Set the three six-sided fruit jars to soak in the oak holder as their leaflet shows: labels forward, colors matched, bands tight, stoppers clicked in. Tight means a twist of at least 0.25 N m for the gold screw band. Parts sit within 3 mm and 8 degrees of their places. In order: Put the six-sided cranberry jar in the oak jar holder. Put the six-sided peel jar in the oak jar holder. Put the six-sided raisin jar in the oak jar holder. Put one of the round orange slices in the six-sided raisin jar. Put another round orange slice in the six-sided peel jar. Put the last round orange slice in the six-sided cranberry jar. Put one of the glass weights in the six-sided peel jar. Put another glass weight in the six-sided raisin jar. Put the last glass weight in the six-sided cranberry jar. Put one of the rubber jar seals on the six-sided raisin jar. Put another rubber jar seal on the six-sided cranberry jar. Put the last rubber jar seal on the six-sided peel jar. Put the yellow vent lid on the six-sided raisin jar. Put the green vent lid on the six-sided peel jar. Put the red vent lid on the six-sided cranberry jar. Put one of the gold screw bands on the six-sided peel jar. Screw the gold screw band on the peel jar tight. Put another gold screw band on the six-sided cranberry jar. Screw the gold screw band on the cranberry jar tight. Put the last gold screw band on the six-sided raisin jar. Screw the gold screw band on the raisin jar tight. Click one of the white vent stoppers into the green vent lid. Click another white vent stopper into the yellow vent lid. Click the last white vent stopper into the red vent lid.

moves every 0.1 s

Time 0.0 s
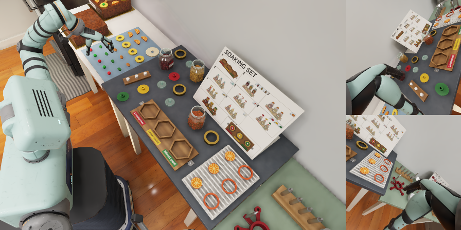C558 R509672258500600500597500524081t513490603i518589604m503590605e446641191 L427658430500600500403500477081t513510603i518411604m503411605e349661437

R499499499 L499499499
R498495499 L498495499e496493498
R497486499500500499500e499490500 L497487499500500499500e489480494
R497478499e501485499 L496479499e487469493
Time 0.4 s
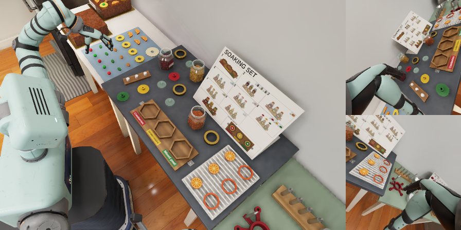C558 R509668258501600500597499524081t513490603i518589604m503590605e446639191 L427654430500600500403500476081t513510603i518411604m503411605e347657435

R497475499e504486500 L496475499e490466495
R499477499e507490500 L499476499e494469498
R501483500e507491500 L502482500e496473499
R503492500500500501500e505492500 L503491501500500501500e495479499
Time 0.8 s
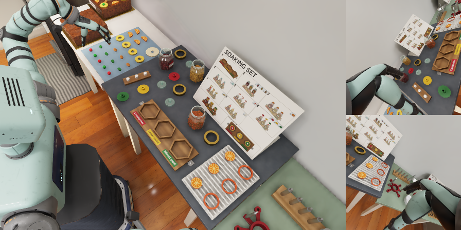C558 R509659258500600500597500524081t513490603i518589604m503590605e448633191 L427645430500600500403500477081t513510603i518411604m503411605e344644434

R502499500e504496501
Re502501500 L500500499
L499499499
hold
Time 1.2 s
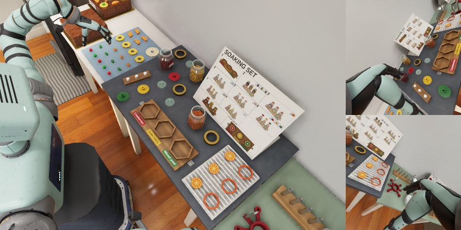C558 R509660258499600500597501524081t513490603i518589604m503590605e448632191 L427646430500600500403500477081t513510603i518411604m503411605e343641434

hold
B503498503
B510493511
B520487521
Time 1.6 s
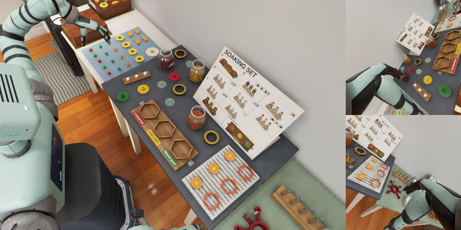C558 R512659261500600500596500526081t513490603i518589604m503590605e452632191 L426646430500600500403500474081t513510603i518411604m503411605e343641432

R504501498 B530480532
B539475541
B546471548
B551468553
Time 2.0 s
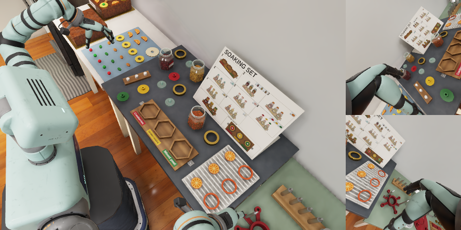C558 R539660271500600500592500539081t513490603i518589604m503590605e485632194 L432646428500600500408500462081t513510603i518411604m503411605e347641421

B552467555
B552468554
B549470551
B544472546
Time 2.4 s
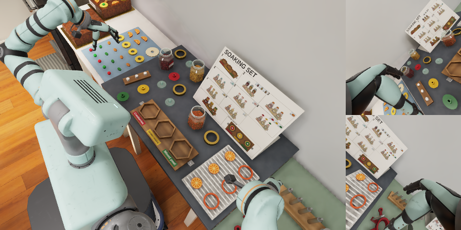C558 R569660290499600500585501553081t513490603i518589604m503590605e527632205 L438646427499600500415500447081t513510603i518411604m503411605e355641406

B536477538
B527483528
B517489518
hold
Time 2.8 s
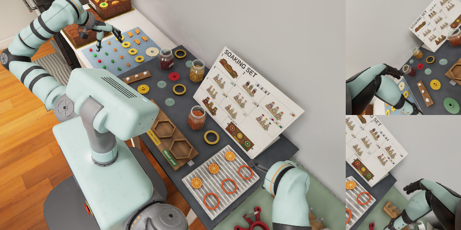C558 R582660300499600500580501559081t513490603i518589604m503590605e550632214 L440646427499600500419500441081t513510603i518411604m503411605e360641398

hold
hold
hold
hold
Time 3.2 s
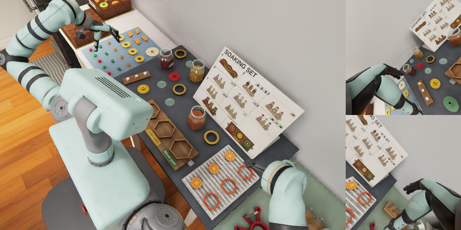C558 R580659300500600500581500559081t513490603i518589604m503590605e550632214 L439646427500600500419500441081t513510603i518411604m503411605e360641398

hold
hold
hold
hold
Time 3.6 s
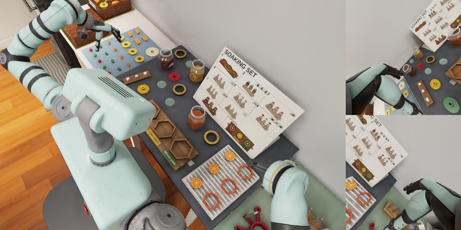C558 R581660300500600500581500559081t513490603i518589604m503590605e550632214 L439646427500600500419500441081t513510603i518411604m503411605e360641398

hold
hold
R499499500501500501500
R495500502503501504500
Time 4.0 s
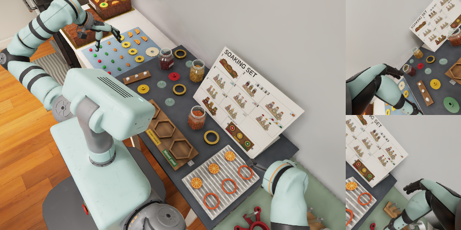C558 R580660300498600501581501559081t513490603i518589604m503590605e550632214 L439646427500600500419500441081t513510603i518411604m503411605e360641398

R490500504505502507500
R486500507508503510500
R482501509510505515500e497496499
R478500512513507519500e495495497
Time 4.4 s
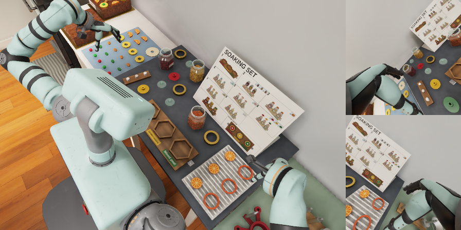C558 R573660305480597515583509554081t513490603i518589604m503590605e550632213 L439646427500600500419500441081t513510603i518411604m503411605e360641398

R475496514515509523500e495496496
R472493516517512528500e495497496
R471488517518515533500e493494495
R472483518519518538500
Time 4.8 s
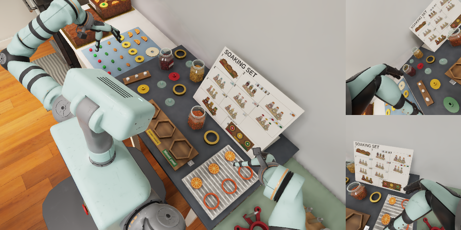C558 R560656313448573544584534543081t513490603i518589604m503590605e547630212 L439646427500600500419500441081t513510603i518411604m503411605e360641398

R475476519520521542500
R480470518520524547500
R488465516519527552500
R499462514519530557500
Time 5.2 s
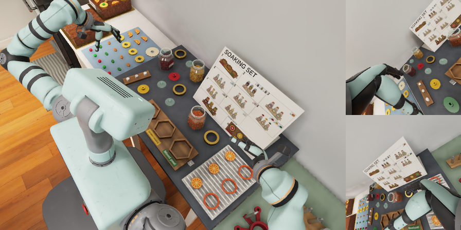C558 R553641322441510580556577531081t513490603i518589604m503590605e543627209 L439646427500600500419500441081t513510603i518411604m503411605e360641398

R511462511518532561500
R523465505517533564500
R534472499517534566500
R542481492517535568500
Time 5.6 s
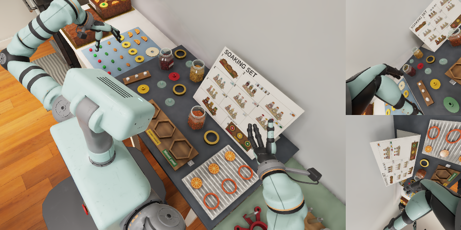C558 R567626324508458590485589543081t513490603i518589604m503590605e538623207 L439646427500600500419500441081t513510603i518411604m503411605e360641398

R547492484518536569500
R547504477518536569500
R544516470518536567500
R538526465518536565500
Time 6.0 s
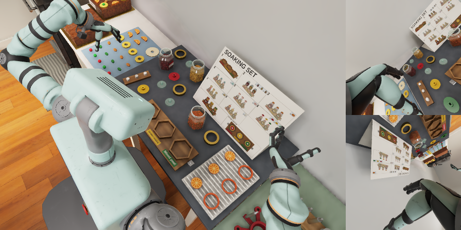C558 R589631312583489554452532581081t513490603i518589604m503590605e533621205 L439646427500600500419500441081t513510603i518411604m503411605e360641398

R529533463519537563500e489495496
R518538462518537559500e488493497
R508540462517536555500e488494497
R499540464516536551500e489495497
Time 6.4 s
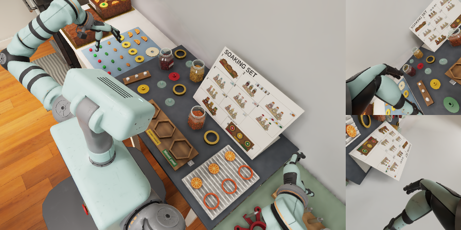C558 R596651295581558512499480598081t513490603i518589604m503590605e528619203 L439646427500600500419500441081t513510603i518411604m503411605e360641398

R491537467514534547500e491496498
R485533470512532542500e491496498
R481527475509529536500e492496498
R480522479507526532500e494497499
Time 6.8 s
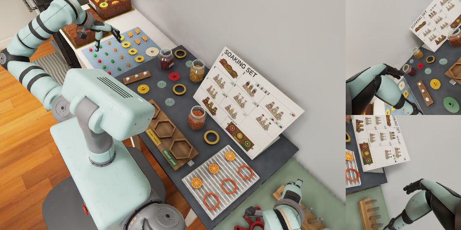C558 R588666283535594498556481581081t513490603i518589604m503590605e524617202 L439646427500600500419500441081t513510603i518411604m503411605e360641398

R481518483506523527500e495498499
R483513486505519522500e495499499
R485509490503515517500e497499499
R489506493502511512500e498499500
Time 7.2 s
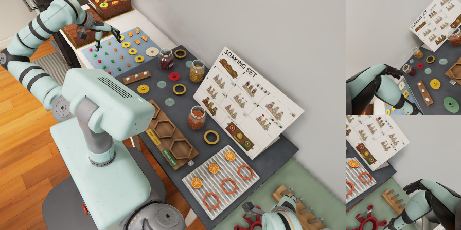C558 R580672277504600500579497561081t513490603i518589604m503590605e521616202 L439646427500600500419500441081t513510603i518411604m503411605e360641398

R493502495501506507500e499499500
hold
R499499499
R499499499500500500500
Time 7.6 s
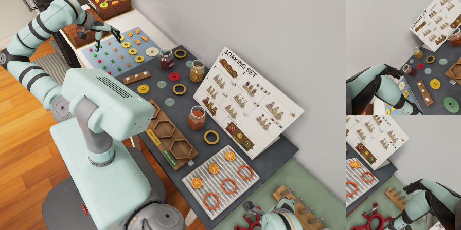C558 R579673277500600500581500558081t513490603i518589604m503590605e521616202 L439646427500600500419500441081t513510603i518411604m503411605e360641398

hold
Lt500499501i500501501m500502500
L503500502t500497501i500502501m500501500
L507502506500499500500t500485504i500510503m500505501e506501508
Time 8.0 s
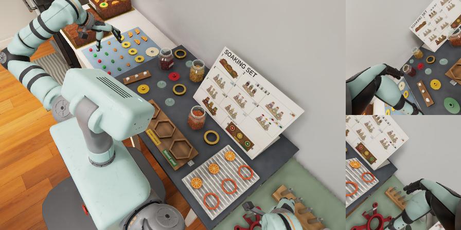C558 R579673277500600500581500558081t513490603i518589604m503590605e521616202 L441646428500600500419500441081t513508604i518413605m503412605e360641399

L514504511500498500500t500498501i500502501m500503500e512503515
R500499500 L521507516500498500500e517502520
L527512522500496500500i500497499e519498520
L532518526501494500500e520491517
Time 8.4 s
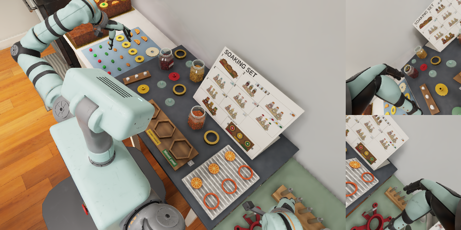C558 R579673277500600500581500558081t513490603i518589604m503590605e521616202 L451651437499600499422499437078t513506605i518416606m504415605e367640407

L533523528501493499500e521491516
L533525528501492499500e523490516
L533525528501492499500
L533526529501492499500
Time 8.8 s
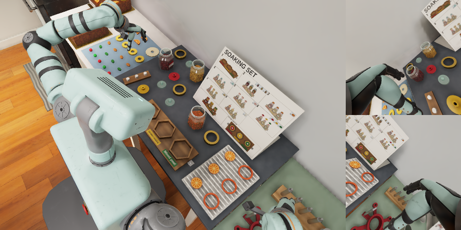C558 R579673277500600500581500558081t513490603i518589604m503590605e521616202 L466663449499600499430498429079t513507604i518417606m504415605e378635414

L533527529501492499500
L534527529501492499500
L534527529502492499500
L533527528502492499500e545482509
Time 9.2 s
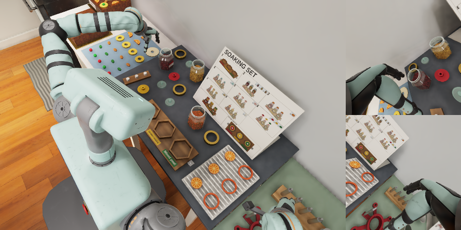C558 R579673277500600500581500558081t513490603i518589604m503590605e521616202 L481675462499600499439498421079t513507604i518417606m504415605e394627419

L532525527501492499500
L530523527501492499500
L525522522501494499500e545493503
L519519517502495499500
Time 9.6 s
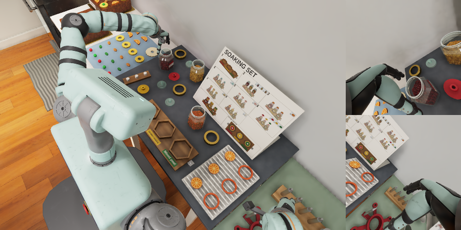C558 R579673277500600500581500558081t513490603i518589604m503590605e521616202 L494686473499600499447499415079t513507604i518417606m504415605e415622422

L512514511
L506512505501498499500
L502507501
hold
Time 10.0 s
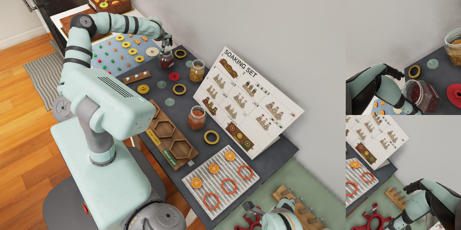C558 R579673277500600500581500558081t513490603i518589604m503590605e520616201 L497691475500600500450500414079t513507604i518417606m504415605e422622422

hold
hold
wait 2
L498497499
hold
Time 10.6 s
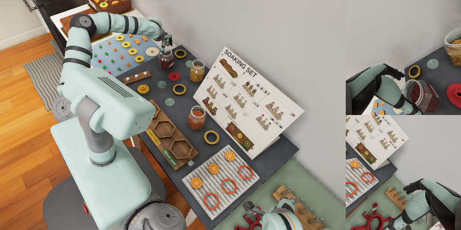C558 R579673277500600500581500558081t513490603i518589604m503590605e521616201 L496690475500600500450500414079t513507604i518417606m504415605e422622422

hold
hold
L498499504
L498501508
L498506506
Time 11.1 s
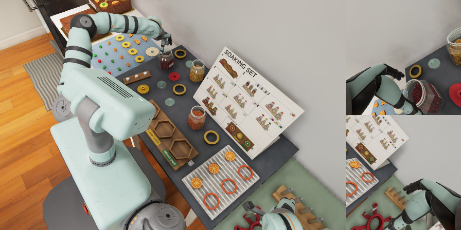C558 R579673277500600500581500558081t513490603i518589604m503590605e521616201 L496691477500600500450500414079t513507604i518417606m504415605e422623422

L499511502
L499514499
L499514499
L499511499
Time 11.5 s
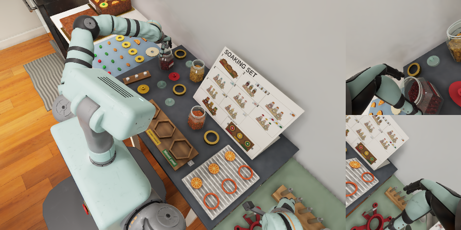C558 R579673277500600500581500558081t513490603i518589604m503590605e521616201 L496697478500600500450500414079t513507604i518417606m504415605e424625423

L499507499
L500503499
hold
L499499499
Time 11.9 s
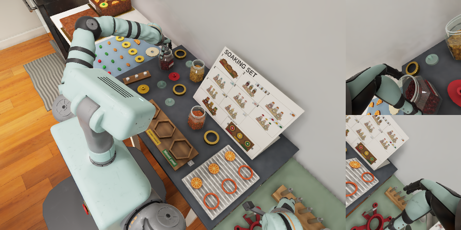C558 R579673277500600500581500558081t513490603i518589604m503590605e520616201 L496700478500600500450500414079t513507604i518417606m504415605e425625423

Lt500497500i500498499m500503500
Lt500495500i500501499m500505500
Lt500495500i500500499m500505500
Lt500495500i500499499m500505500
Lt500495500i500493498m500505500
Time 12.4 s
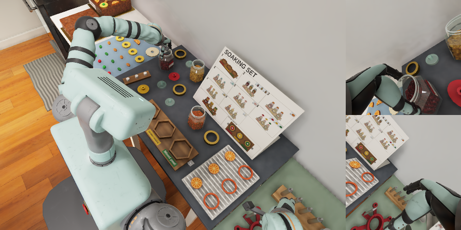C558 R579673277500600500581500558081t513490603i518589604m503590605e521616201 L496700478500600500450500414069t513501605i518420607m504420605e425625423

Lt500495500m500505500
Lt500495500m500505500
Lt500495500m500505500
Lt500495500m500505500
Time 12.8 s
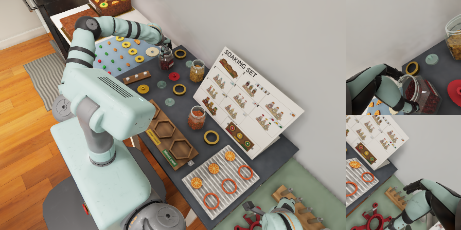C558 R579673277500600500581500558081t513490603i518589604m503590605e520616201 L496700478500600500450500414063t513496604i518414605m504426605e425625423

Lt500499500i500499500m500501500
Lt500489500i500506502m500503500
Lt501478498i500513503m500507499
L499498499t502471496i500518503m500510499
L499493500
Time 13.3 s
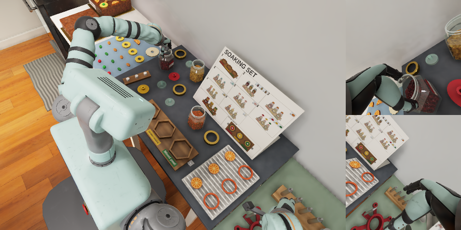C558 R579673277500600500581500558081t513490603i518589604m503590605e521616201 L496699478500600500450500414056t513492605i518422607m503425605e425625423

L499486499t501473495i499513501m500513498
L499477495500503499500
L497473490500506499500m501514498
L495476481500511500500
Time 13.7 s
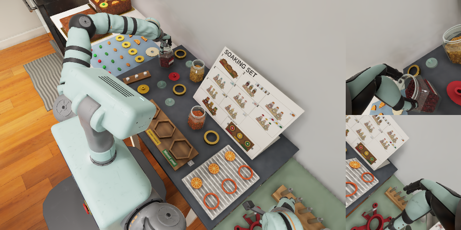C558 R579673277500600500581500558081t513490603i518589604m503590605e520616201 L495691475500600500444500417055t513492605i517423607m503425605e421623422

L493485474500515500500
L493491471500517500500
L493492471500518500500
L492493471499518500500
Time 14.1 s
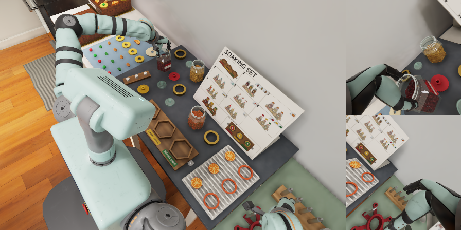C558 R579673277500600500581500558081t513490603i518589604m503590605e520616201 L492688463500600501425501434055t513492605i517423607m503425605e409623422

L492494470499518500500
L492495470500519500500
L493496470500519500500
L493496470499518500500
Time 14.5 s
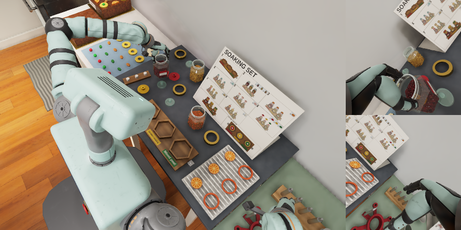C558 R579673277500600500581500558081t513490603i518589604m503590605e520616201 L489687450500600501409501458055t513492605i517423607m503425605e400626421

L493497470499518500500
L492497470499518500500
L492497471499518500500
L492497471500519500500
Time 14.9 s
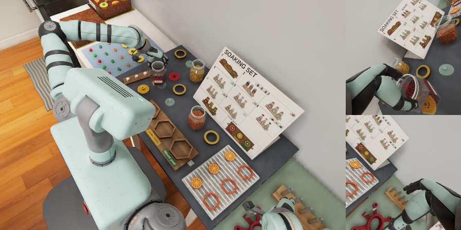C558 R579673277500600500581500558081t513490603i518589604m503590605e521616201 L486687438500600500401501484055t513492605i517423607m503425605e393628419

L493496470500519500500
L493496470499518500500
L493497470499518500500
L492497470499518501500
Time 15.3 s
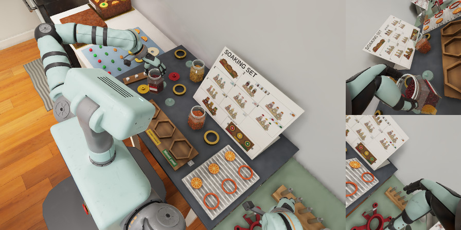C558 R579673277500600500581500558081t513490603i518589604m503590605e521616201 L483687425500600501401500512055t513492605i517423607m503425605e389630418

L492497470499518501500
L492497470499519500500
L493497471500519500500
L493497471500518500500
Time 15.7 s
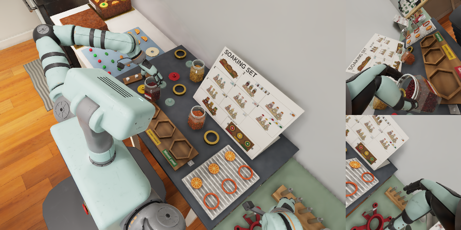C558 R579673277500600500581500558081t513490603i518589604m503590605e521616201 L480687413500600501408500539055t513492605i517423607m503425605e387631418

L493497470499518500500
L493497471499517500500
L493497473499516500500
L494498477499514501500
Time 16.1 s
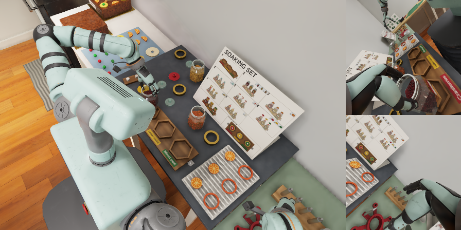C558 R579673277500600500581500558081t513490603i518589604m503590605e521616202 L477687401501600500420500560055t513492605i517423607m503425605e388631418

L495501482500511501500
L496504488500507500500t500474495i500510501
L497505493499504500500
L498503497
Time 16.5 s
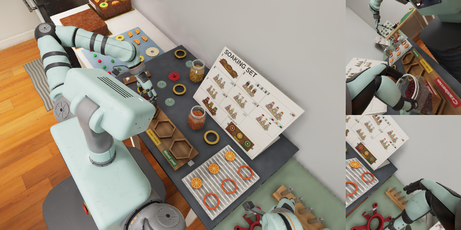C558 R579673277500600500581500558081t513490603i518589604m503590605e521616202 L476689397500600500427500568055t513492605i518423607m503425606e389630418

L499499499500501500500
hold
hold
L502498500500498500500
